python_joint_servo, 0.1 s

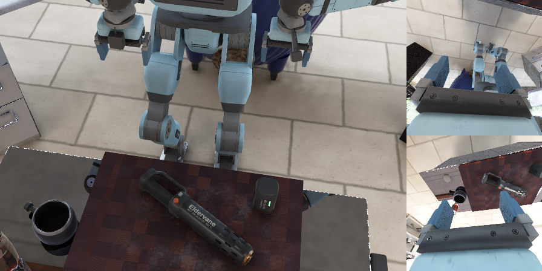R joints 117 19 -98 78 -66 97 -122, 637 -79 1363, 0 0 -100, 0 100 0, 94. L joints 118 56 -100 113 -70 97 -123, 506 303 1300, 0 0 -100, 0 -100 0, 94. Torso joints 387. Camera 1430 230 2135, -60 -9 -79, -16 99 1
right.servo_j([2.036, 0.337, -1.705, 1.353, -1.148, 1.689, -2.130])
right.gripper.move(0.094)
left.servo_j([2.064, 0.980, -1.739, 1.969, -1.225, 1.690, -2.154])
left.gripper.move(0.094)
torso.move(0.387)

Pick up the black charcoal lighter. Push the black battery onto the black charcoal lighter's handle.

pass
